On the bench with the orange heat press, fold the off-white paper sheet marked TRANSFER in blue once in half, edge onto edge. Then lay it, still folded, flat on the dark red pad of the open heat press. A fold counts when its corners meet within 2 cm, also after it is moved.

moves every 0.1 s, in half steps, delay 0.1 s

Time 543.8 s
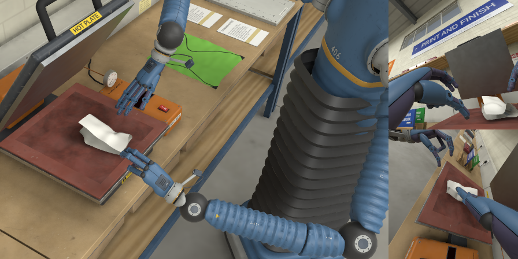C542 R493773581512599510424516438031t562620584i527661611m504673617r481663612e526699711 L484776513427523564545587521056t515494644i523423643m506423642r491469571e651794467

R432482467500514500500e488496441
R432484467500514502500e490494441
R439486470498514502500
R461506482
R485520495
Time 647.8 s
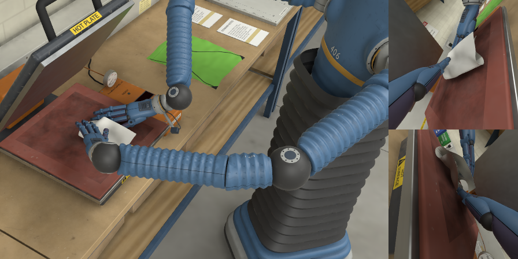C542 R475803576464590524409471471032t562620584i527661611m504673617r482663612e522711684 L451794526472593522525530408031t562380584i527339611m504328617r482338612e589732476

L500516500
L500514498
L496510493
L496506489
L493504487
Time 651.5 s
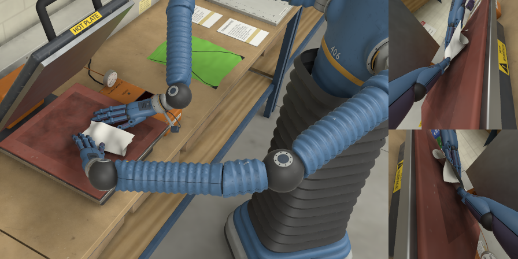C542 R475803575465592517408470474031t563620583i527661611m504673617r482663612e522712688 L448804521472593524524531408032t562380584i527339611m504328617r482338612e585738483

R506496511485502497500 L505500505504504479500t500499500
R509496523492506500500 L507500505502502481500
R512498530494510501500t496501500 L507498503501500487500
R511500534495514503500t496502500 L504496501501500494500t499500500
R509500533497518505500i500499501 L504498501i500502502
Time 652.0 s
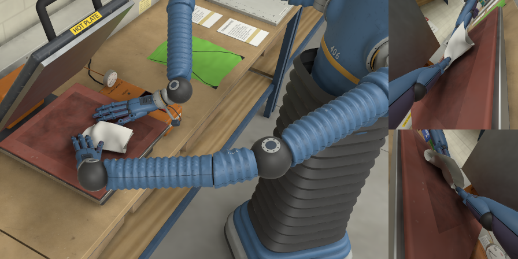C542 R477803579467594509407469482032t562620584i527661611m504673617r482663612e523715695 L450805522487595528527531409031t562380584i527339611m504328617r482338612e579737491

R508498527499518504500t494502500
R506498517500514502500t503499500i500499500
R504498511502510502500t504498500i500501499 Lm500500501
R503496505502506500500 L502496502
hold
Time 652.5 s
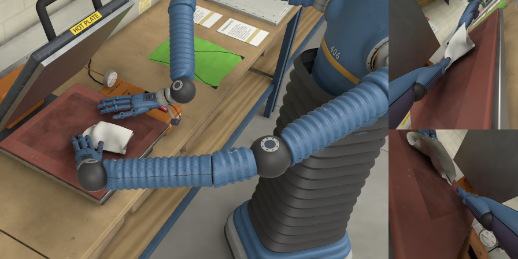C542 R478804585465593512406466494030t560621584i527660612m504673617r482663612e523716696 L450805522488595529527531409032t562380584i527339611m504327617r482338612e579737491

Rt501500500
hold
hold
L502498502496500503500
L502500502497500505500
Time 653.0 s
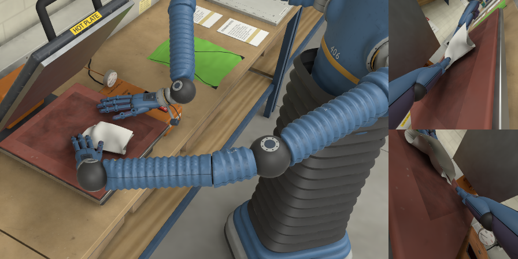C542 R479804585466593513406466495032t562620584i527661611m504673617r482663612e523716695 L450805522487595528527531409032t562380584i527339611m504327617r482338612e579737491

L502500502497500505500m500501501
hold
L502494502m500502501
L502488502
L502480502498500502500
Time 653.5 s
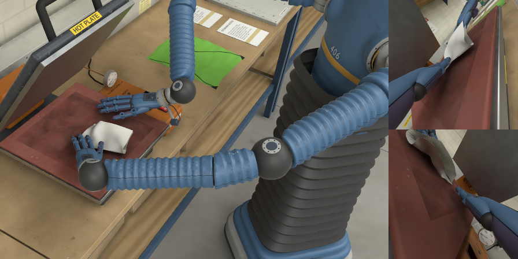C542 R479804585466593513406466495032t562620584i527661611m504673617r482663612e523716695 L449805522485595528526531409032t562380584i527339611m504328617r482338612e580737490

L503474504497500505500m500499500
L503468504i500499499
L504462507499500504500m500499500
L506458507501500506500
L506456511501502506500
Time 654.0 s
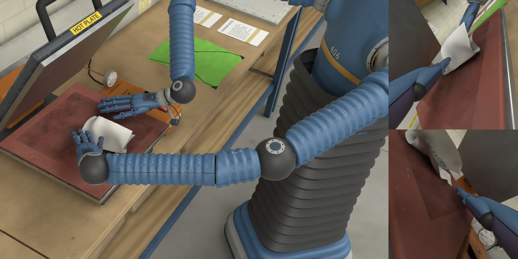C542 R479804585466593513406466495032t562620584i527661611m504673617r482663612e523716695 L449797522482595526525530408032t562380584i527340612m504327618r482338612e583734484

L506452521503504505500
L509452531508504507500
L510464539508506509500
L511478541508506507500
L508488529
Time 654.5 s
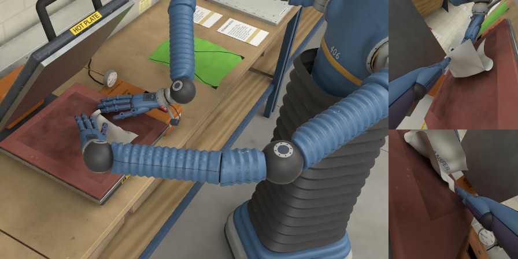C542 R479804585466593513406466495032t562620584i527661611m504673617r482663612e523716695 L451788530477592532520536409032t562380584i527340612m504327618r482338612e585732481

hold
hold
hold
L499496494
L494496489
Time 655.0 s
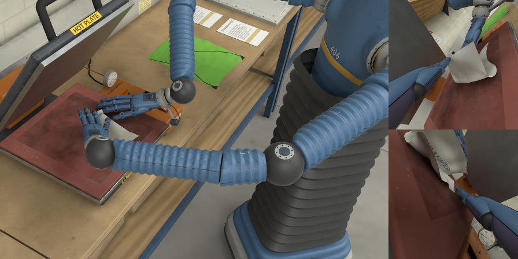C542 R479804585466593513406466495032t562620584i527661611m504673617r482663612e523716695 L451787531477591533519538409032t562380584i527340612m504327618r482338612e585732481

L491494486500500502500
L490494484
L492494481
L492494481
L492492481
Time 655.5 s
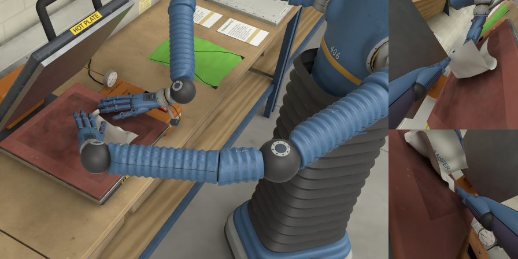C542 R478804585466593513406466495032t562620584i527661611m504673617r482663612e523716695 L448786527476591533518538409032t562380584i527340612m504327618r482338612e583732483

L492492483
L496494491
L500496498
hold
hold
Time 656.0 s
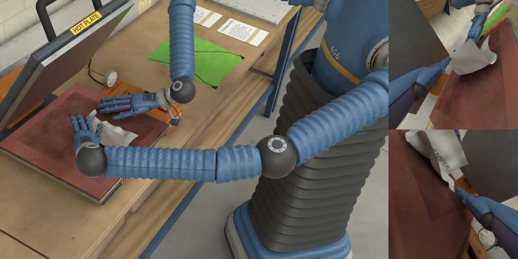C542 R479804585466593513406466495032t562620584i527661611m504673617r482663612e523716695 L446786524476591533518538409032t562380584i527340612m504327618r482338612e581732486

hold
R507486505497486496500
R512474508494470493500
R513468512494464491500
R512470508494462491500
R508476500496462491500
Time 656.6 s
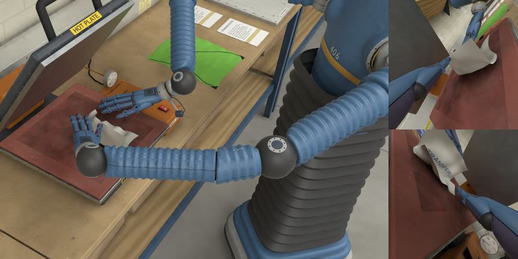C542 R480800585468595505407470479032t562620584i527661611m504673617r482663612e524712704 L446786524476591533519538409032t562380584i527340612m504327618r482338612e581732486

R504482491496462493500
R501486485497462495500
R500490482497462495500
R500490482497462495500
R500490482497462496500
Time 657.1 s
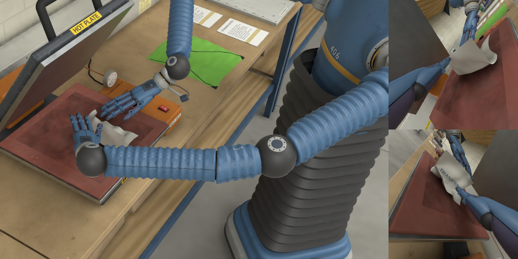C542 R481796582475596493418475448032t562620584i527661611m504673617r482663612e526707714 L446786524476591533519538409032t562380584i527340612m504327618r482338612e581732486

R497492478497464496500
R497496476497468496500
R495502477497480496500
R494508483498490498500
R496514491
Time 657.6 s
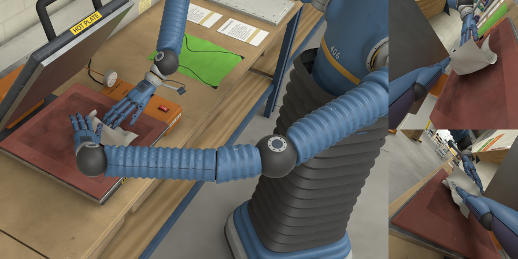C542 R480796575481597484436476427032t562620584i527661611m504673617r482663612e526703713 L446786524476591533519538409032t562380584i527340612m504327618r482338612e581732486

R499514496
R502514498
R502514500
R502512500
R502510500e496504489
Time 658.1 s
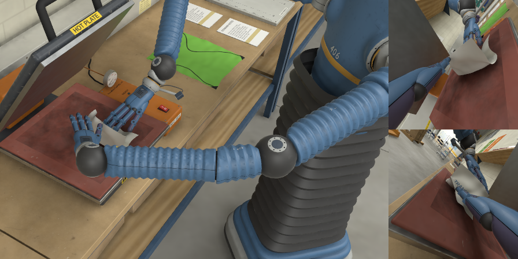C542 R480801574482597484437476426032t562620584i527661611m504673617r482663612e526706712 L446786524476591533519538409032t562380584i527340612m504327618r482338612e581732486

R502508500e498504488 Le485500517
R502508502e498508490
Rm500498502e498502492 Le486494519
hold
hold
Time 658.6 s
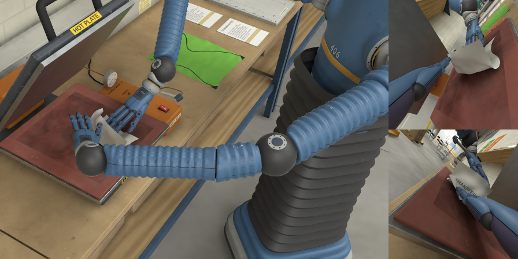C542 R480803574481597484437475426031t562620584i527661611m504673617r481663612e526708711 L446785524476591533518538409032t562380584i527340612m504327618r482338612e581731486

hold
hold
Rm500498503
Rm500497503
hold
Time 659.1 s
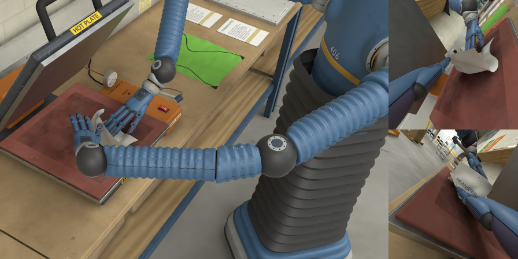C542 R480803574481597484437475426032t562620584i527661611m504674616r481663612e526708712 L446786524476591533518538409032t562380584i527340612m504327618r482338612e581731486

Rm500497503
hold
hold
R502492502
R502484502m500497504
R502480502
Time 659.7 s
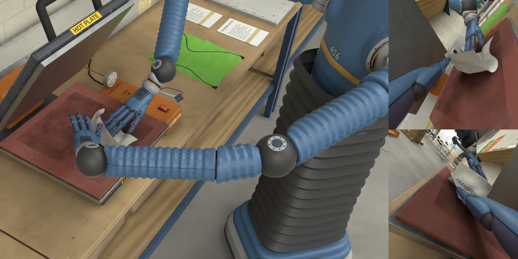C542 R480802574481597484437475426031t562620584i527661611m504672618r481663612e526708712 L446786524476591533519538409032t562380584i527340612m504327618r482338612e581731486

R505478503m501500500
R506476507m500502498
R506472511
R512474520500504500500
R518480529500508500500m500500499
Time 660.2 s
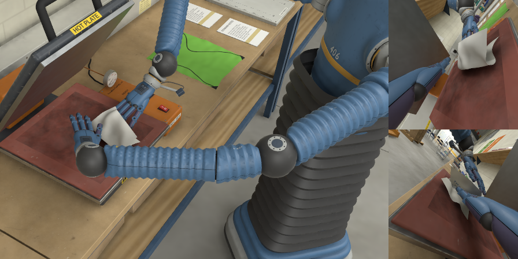C542 R481796576481597484436476427031t562620584i527661611m504672618r481663612e527703715 L446786524476591533518538409032t562380584i527340612m504327618r482338612e581731486

R518488537500518500500
R516492538500526502500
R508496537501532504500
R501498533501536506500
R498500531501538506500
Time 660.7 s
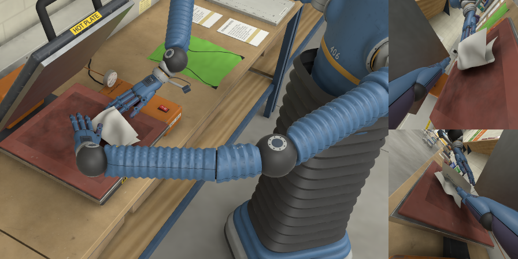C542 R483795586476596489421474445031t562620584i527661611m504672617r481663612e529708721 L446786524476591533519538409032t562380584i527340612m504327618r482338612e581731486

R497500527503536505500e494514483
R499498516503522504500e494502483
R501498506500508502500e496502489
Re498504492 Le487504517
hold
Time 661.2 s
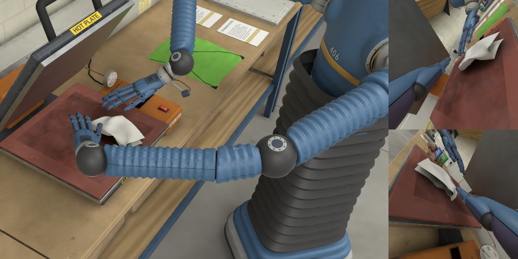C542 R483797591472596495413473459031t562620584i527661611m504672617r481663612e528710720 L446787524477591533519538409032t562380584i527340612m504327618r482338612e581733486

hold
R504500501
hold
R502498500
hold
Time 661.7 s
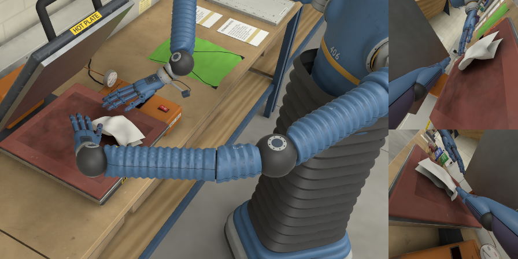C542 R482796590472596494413472459031t562620584i527661611m504672617r481663612e528709720 L446786524476591533519538409032t562380584i527340612m504327618r482338612e581731486

R504498499
hold
hold
hold
R501494524502494498500
R498492549501488496500
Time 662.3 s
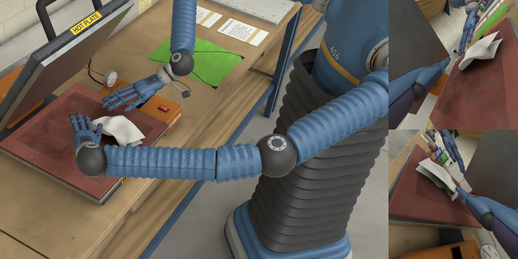C542 R483796590472596494413472458031t562620584i527661611m504672617r481663612e529708722 L446786524476591533519538409032t562380584i527340612m504327618r482338612e581731486

R497490562499484496500
R494490560499482496500
R486492558501476496500
R477494554500470498500
R470494551500466498500
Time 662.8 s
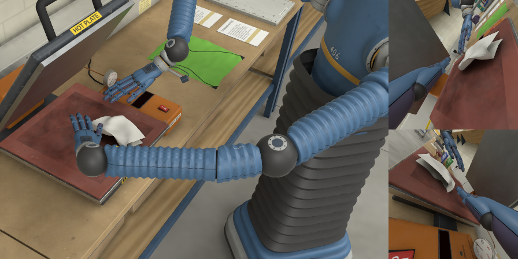C542 R481795604476597491420476445031t562620584i527661611m504672617r482663612e535705736 L446786524476591533519538409032t562380584i527340612m504327618r482338612e581731486

R469498549500464498500
R469496549500462500500
R473496547500466500500e510458510
R481494528498480500500e505472503
Re496492493
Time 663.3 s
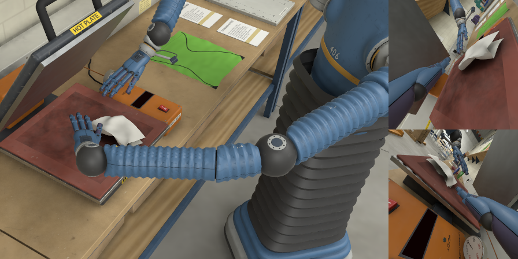C542 R472795618481597484443476421031t562620584i527661611m504672617r482663612e542695747 L446786524476591533518538409032t562380584i527340612m504327618r482338612e581731486

hold
hold
hold
R504496499
R504494499
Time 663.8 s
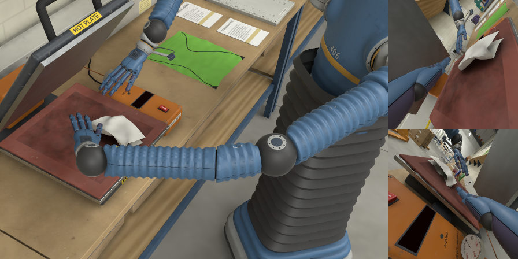C542 R472795619481597483444475421031t562620584i527661611m504672617r482663612e542695747 L446786524476591533518538409032t562380584i527340612m504327618r482338612e581731486

R504492497
hold
R504496497
hold
hold
R516494480500504500500
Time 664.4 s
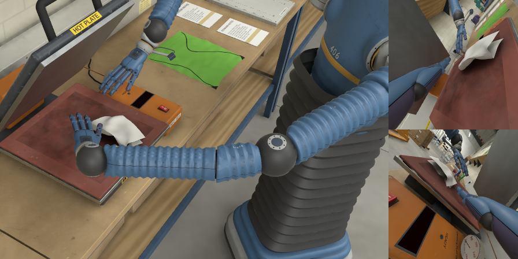C542 R472794619482597483444475421031t562620584i527661611m504672617r482663612e542695747 L446786524476591533519538409032t562380584i527340612m504327618r482338612e581731486

R529492463498508500500
R536492456498510500500
R536490456498510500500
R536488456498510500500
R534490456496510503500
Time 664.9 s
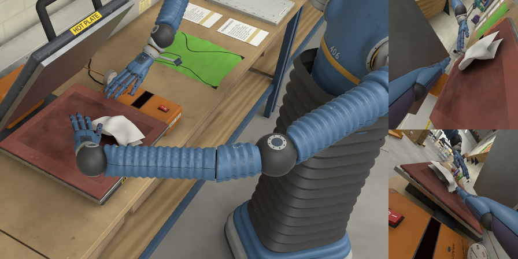C542 R479793609480597483438474426031t562620584i527661611m504672617r482663612e540703745 L446786524476591533519538409032t562380584i527340612m504327618r482338612e581731486

R534492456496510503500
R532494459498510500500
R527496462498508500500
R519500463500506500500
R515502466500504500500
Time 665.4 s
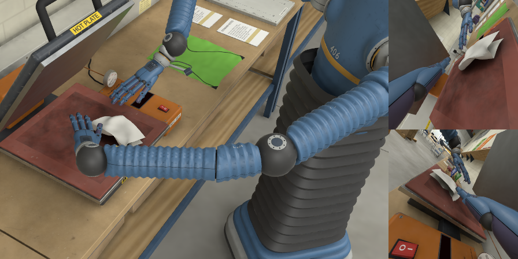C542 R486792598478596483432472432031t562620584i527661611m504672617r482663612e536710739 L446786524476591533519538409032t562380584i527340612m504327618r482338612e581731486

R514502468
R511508475500502502500
R507512484
R507516492
R504516497
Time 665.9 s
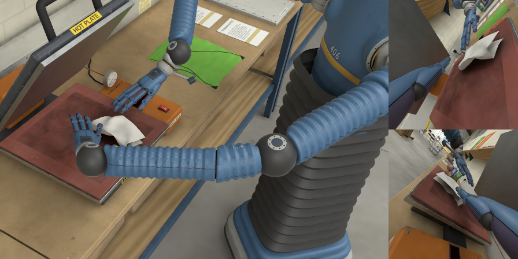C542 R488795592478596484431472433031t562620584i527661611m504672617r482663612e534713734 L446786524476591533519538409032t562380584i527340612m504327618r482338612e581731486

R502516500e495512487
R502516500e496510491
R502516500e496510489
R500512500e496510489
R502508500e499514494
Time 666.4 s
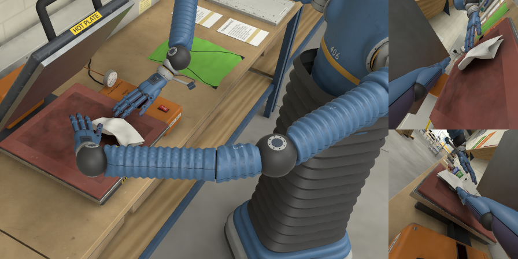C542 R488800592477596484431472433031t562620584i527661611m504672617r482663612e533715732 L446786524476591533519538409032t562380584i527340612m504327618r482338612e581731486

Re499512496
hold
hold
hold
hold
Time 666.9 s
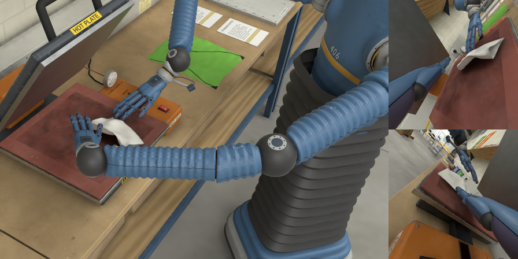C542 R488801592477596484431472433031t562620584i527661611m504672617r482663612e534717733 L446786524476591533519538409032t562380584i527340612m504327618r482338612e581731486

R500494500
hold
hold
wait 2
R502500500
R502504500
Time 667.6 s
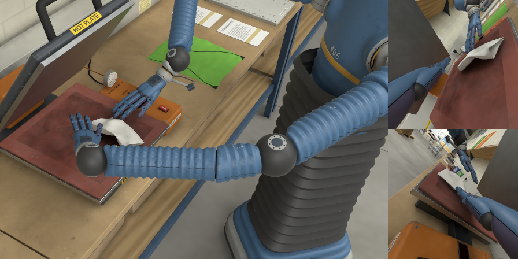C542 R488801592477596484431472433031t562620584i527661611m504672617r482663612e534717733 L446786524476591533519538409032t562380584i527340612m504327618r482338612e581731486

R502508500
R502508500
R502506500
R502506500
Rm500500501
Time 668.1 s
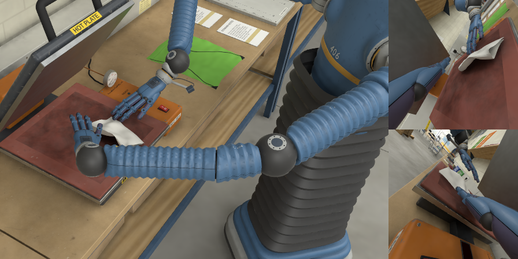C542 R488803592477596484431472433031t562620584i527661611m504672617r482663612e534718732 L446786524476591533519538409032t562380584i527340612m504327618r482338612e581731486

hold
Rm500498503
hold
Rm500497503
hold
Rm500497504
Rm500497504
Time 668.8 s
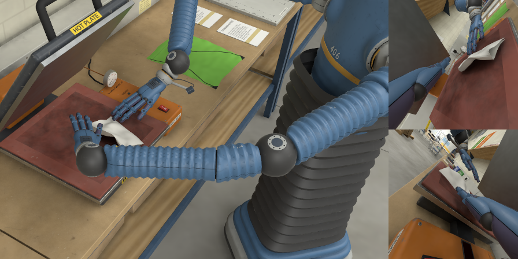C542 R488804592477596483431472433032t562620584i527661611m504674616r482663612e534719733 L446786524476591533519538409032t562380584i527340612m504327618r482338612e581731486

Rm500496504
R502490500
R502484500m500496504
R502478502
R502474502m500501499
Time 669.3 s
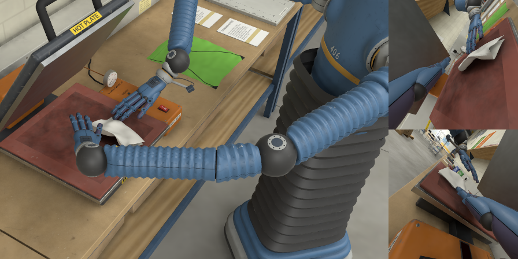C542 R488802592477596483431472433030t562620584i527661611m504670620r482663612e534717733 L446786524476591533519538409032t562380584i527340612m504327618r482338612e581731486

R502470502m500502498
R505470503
R505472515502502500500m500501499e501476504
R504474528502504500500m500501499
R505478542502506498500
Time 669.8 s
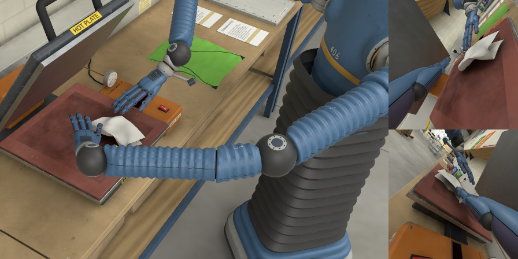C542 R488795595477596485430473434031t562620584i527661611m504672618r482663612e535712736 L446786524476591533519538409032t562380584i527340612m504327618r482338612e581731486

R505484552504508497500
R504488556504508499500
R505490552504506499500
R503494532
R502496510502502500500
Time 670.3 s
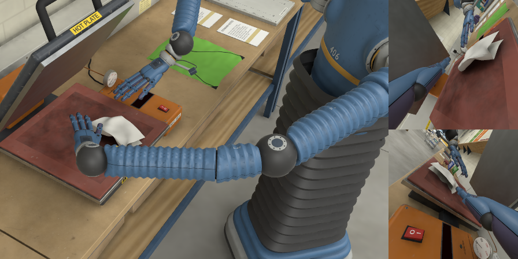C542 R489793608478597488426475437031t562620584i527661611m504672617r482663612e540710746 L446786524476591533519538409032t562380584i527340612m504327618r482338612e581731486

hold
hold
hold
hold
R504496499
R504498499
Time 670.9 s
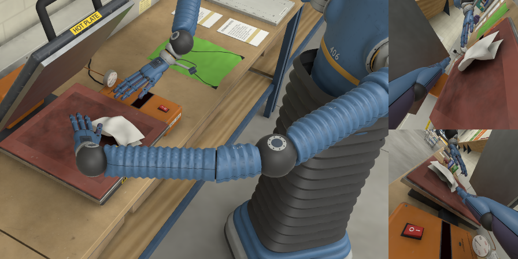C542 R489793608478597489426476438031t562620584i527661611m504672617r482663612e540710746 L446786524476591533518538409032t562380584i527340612m504327618r482338612e581731486

R504498499
hold
hold
R497488478498496500500 L496494491
R491482457496492501500 L490490482
R489480447496490503500 L485488479
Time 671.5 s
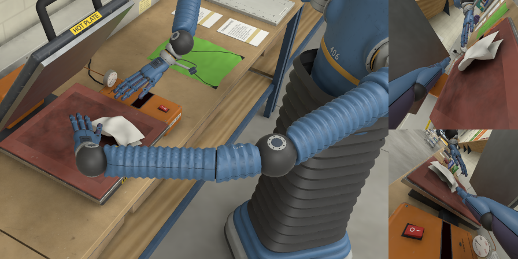C542 R488792605478597487427475436031t562620584i527661611m504672617r482663612e538709743 L445786523476591533518538409032t562380584i527340612m504327618r482338612e579731488

R487480450496492503500 L487490478
R491484447496492503500 L487488478
R491492447496494503500e478500452 L487488478
R492498444 L490490480
R490498445498496502500 L492488483
